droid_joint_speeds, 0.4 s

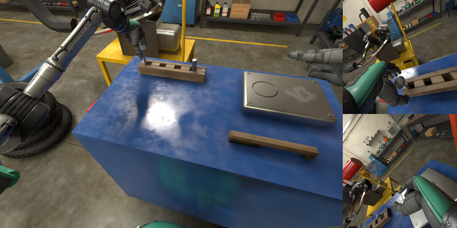R joints 25 44 -10 122 -137 54 -74, 572 -173 195, 48 84 -24, 81 -53 -25, 14, tips 15 26 124, 15 68 126, 7 43 74, -10 40 66, -22 39 60. L joints 60 42 -33 82 41 -74 36, 666 305 107, 13 -15 -98, -97 -25 -9, 64, tips 15 -7 124, 21 -86 125, 4 -86 125, -13 -86 122, -28 -89 109. Torso joints 261. Camera 125 23 414, 62 20 -76, 27 -96 -3

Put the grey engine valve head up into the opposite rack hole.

[0.00, 0.00, 0.00, 0.00, 0.00, 0.00, 0.00, 0.85, 0.000, 0.000, 0.000, 0.000, 0.000, 0.000, 0.000, 0.000, 0.000, 0.000, 0.000, 0.000, 0.000, 0.000, 0.000, 0.06, 0.10, 0.12, 0.19, 0.08, -0.15, 0.01, 0.33, 0.000, 0.000, 0.000, 0.000, 0.000, 0.000, 0.000, 0.000, 0.000, 0.000, 0.000, 0.000, 0.000, 0.000, 0.000, 0.000]
